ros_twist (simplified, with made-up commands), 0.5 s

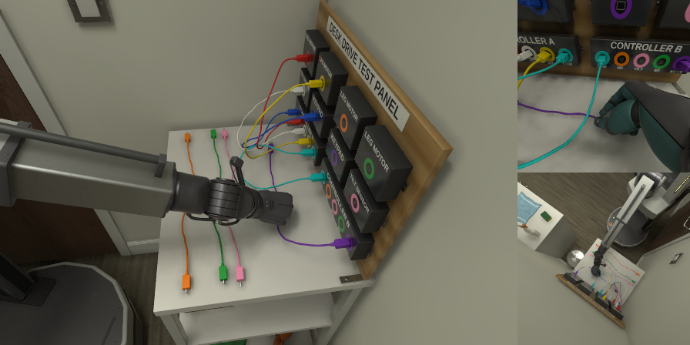R 751 307 15, -4 57 -82, 100 5 -2, 0, tips 17 43 124, 16 62 122, 6 37 87, -9 31 78, -18 33 70. Base. Camera 758 -191 644, -7 69 -72, 99 13 2

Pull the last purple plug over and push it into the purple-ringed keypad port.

twist: {linear: {x: 0.004, y: -0.041, z: 0.014}, angular: {x: -0.40, y: -0.04, z: 0.04}}
gripper: {position: 0.006}
thumb: {thumb_x: 0.000, thumb_y: -0.022, thumb_z: -0.001}
index: {index_x: -0.001, index_y: 0.009, index_z: 0.001}
middle: {middle_x: 0.000, middle_y: 0.000, middle_z: 0.000}
ring: {ring_x: 0.000, ring_y: 0.000, ring_z: 0.000}
little: {little_x: 0.000, little_y: 0.000, little_z: 0.000}
cmd_vel: {linear: {x: 0.000, y: 0.000}, angular: {z: 0.000}}
